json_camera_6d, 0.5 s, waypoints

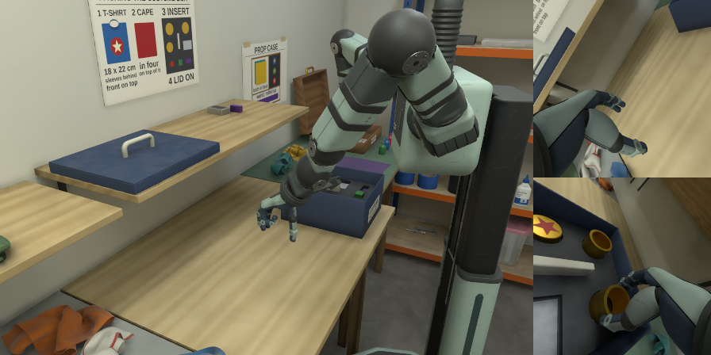R 189 -26 1515, 0 93 36, -98 7 -19, 49, tips 13 5 104, 20 66 105, 5 68 105, -9 36 47. L 27 121 931, 0 92 39, 75 26 -61, 66, tips 13 1 105, 20 -78 105, 5 -79 105, -8 -34 55. Base. Camera 693, 0 -92 -39
{"right": {"position": [0.189, -0.026, 1.515], "rotation": [0.204, 0.355, -0.912, -0.979, 0.074, -0.190], "gripper": 0.049, "thumb": [0.013, 0.005, 0.104], "index": [0.020, 0.066, 0.105], "middle": [0.005, 0.068, 0.105], "ring": [-0.009, 0.036, 0.047]}, "left": {"position": [0.027, 0.121, 0.931], "rotation": [0.665, -0.290, 0.688, 0.747, 0.255, -0.614], "gripper": 0.066, "thumb": [0.013, 0.001, 0.105], "index": [0.020, -0.078, 0.105], "middle": [0.005, -0.079, 0.105], "ring": [-0.008, -0.034, 0.055]}, "base": [0.000, 0.000, 0.000]}

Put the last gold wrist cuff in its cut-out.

{"right": {"position": [0.189, -0.017, 1.518], "rotation": [0.205, 0.355, -0.912, -0.979, 0.075, -0.191], "gripper": 0.034, "thumb": [0.013, 0.018, 0.104], "index": [0.020, 0.059, 0.104], "middle": [0.005, 0.060, 0.103], "ring": [-0.009, 0.036, 0.047]}, "left": {"position": [0.027, 0.121, 0.931], "rotation": [0.665, -0.290, 0.688, 0.747, 0.255, -0.614], "gripper": 0.067, "thumb": [0.013, 0.000, 0.105], "index": [0.020, -0.078, 0.105], "middle": [0.005, -0.079, 0.105], "ring": [-0.008, -0.034, 0.056]}, "base": [0.000, 0.000, 0.001]}
